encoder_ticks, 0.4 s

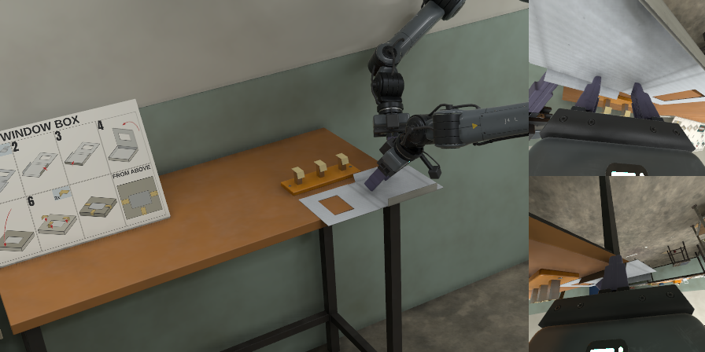R joints -24 44 -6 104 -46 -11 18, 331 -269 812, 35 54 -77, -84 54 0, 0. L joints 27 -2 -59 66 -31 -35 23, 434 -203 819, 22 -59 -78, 94 34 0, 55. Torso joints 523. Base. Camera 1454 1162 1709, -41 -79 -45, -86 50 -9
1778,2554,1978,3230,1524,1919,2251,0,2352,2028,1376,2799,1691,1647,2314,55,523,0,0,2048

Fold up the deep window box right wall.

1801,2536,1957,3269,1517,1871,2283,0,2351,2028,1373,2792,1694,1645,2312,55,523,0,0,2048
